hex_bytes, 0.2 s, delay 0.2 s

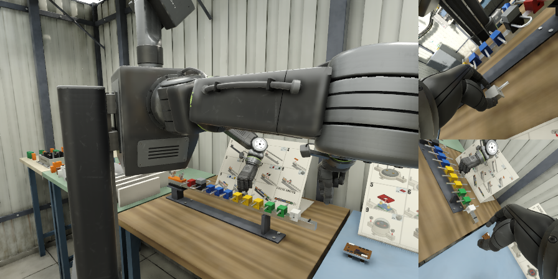R 284 241 568, 0 100 0, 25 0 97, 20, tips 12 17 105, 12 62 105, 6 36 62, -8 34 55, -18 33 49. L 137 382 936, 0 100 0, 62 0 79, 10, tips 12 -22 104, 13 -53 105, 6 -37 56, -8 -34 50, -18 -33 45. Base. Camera 454, 0 17 99, 100 1 0

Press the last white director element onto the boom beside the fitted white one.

800800800800800800C318008008008008008008008008008008008008008008006606D26768047F356DFFF8008008008008008008017F37ED8017F57EC7FB7F37F9800800800
